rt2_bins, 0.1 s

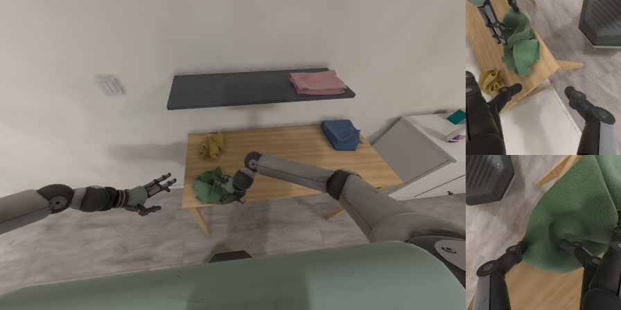R 450 -41 26, 19 15 -97, 74 63 24, 51, tips 0 -35 145, 23 103 129, 0 34 146, -23 102 130. L 413 263 133, 26 -54 -80, -61 55 -57, 69, tips 0 44 145, 23 -103 129, 0 -42 146, -23 -103 129. Base. Head -6 52. Camera 129 -6 764, 61 -7 -79, -10 -99 0

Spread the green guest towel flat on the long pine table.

0 128 128 128 128 128 128 174 128 130 128 128 128 128 128 126 128 128 128 128 128 128 128 128 128 128 114 128 128 128 128 128 128 128 128 128 128 128 128 128 128 128 128 128
